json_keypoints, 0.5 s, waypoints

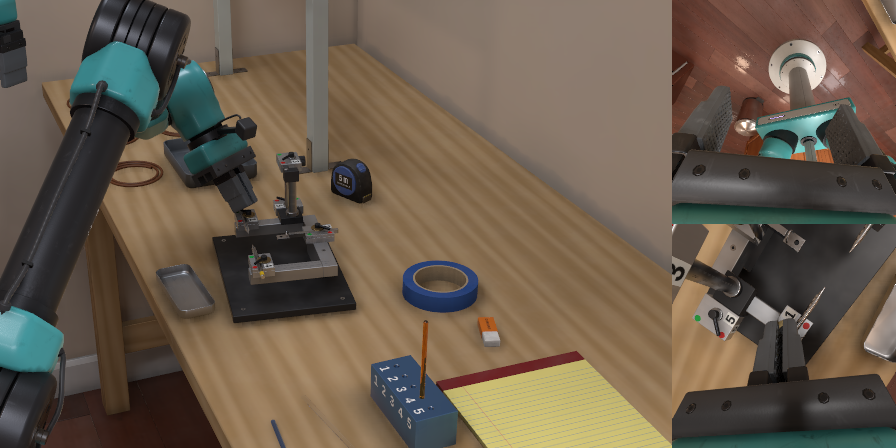R 671 -344 955, -25 -51 -82, -90 44 0, 4. L 530 -26 1201, 0 0 -100, -46 -89 0, 94. Camera -863 -705 1712, 88 12 -45, 14 -99 0
{"right": {"points": [701.1, -283.0, 1053.3, 681.3, -349.5, 954.7, 660.0, -339.1, 954.8]}, "left": {"points": [529.7, -25.5, 1321.3, 503.8, -76.4, 1201.3, 555.7, 25.1, 1201.3]}}

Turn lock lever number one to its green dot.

{"right": {"points": [701.3, -283.0, 1053.4, 688.0, -352.8, 954.7, 653.4, -335.6, 954.9]}, "left": {"points": [529.7, -25.3, 1321.3, 503.8, -76.2, 1201.4, 555.7, 25.3, 1201.2]}}
